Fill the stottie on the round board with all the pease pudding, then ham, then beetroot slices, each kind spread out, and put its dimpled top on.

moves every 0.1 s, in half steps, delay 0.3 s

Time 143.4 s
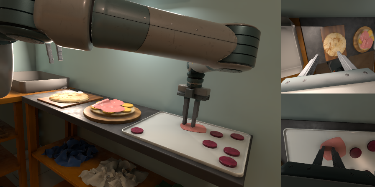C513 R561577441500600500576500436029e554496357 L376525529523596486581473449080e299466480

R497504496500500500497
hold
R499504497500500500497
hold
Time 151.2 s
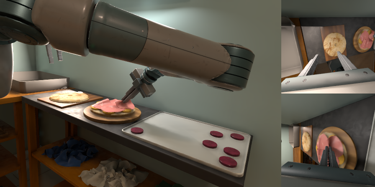C513 R485562467445570546553571455003e552507357 L376525529523596486581473449080e299466480

R491486505
R495492502
hold
hold
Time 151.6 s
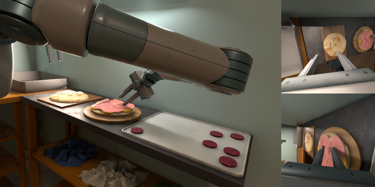C513 R483562469443566548551575457030e552509357 L376526529523596486581473449080e299466480

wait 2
R499472497
R501450494498502499504
R509444478492508494500
R516462457483516489505
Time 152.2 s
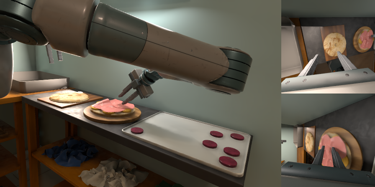C513 R483561470443567548551575457030e551509358 L376525529523596486581473449080e299466480

R523482440476522486500
R529496432472526484505
R530502428470528483500
R530504428468528482505
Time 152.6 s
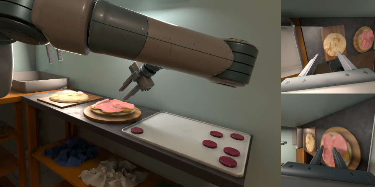C513 R484553465448571547551570450039e553504356 L376526529523596486581473449080e299466480

R529504427468528484500
R530504425469528485505
R530504425470528483500
R530506425470528483508
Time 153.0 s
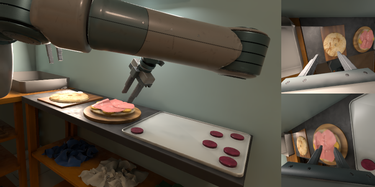C513 R490554453463584540547555431049e554498351 L376525529523596486581473449080e299466480

R529510427468528482500e502480505
R526516428468528482500
R527524426468528482500
R529534423470528483500
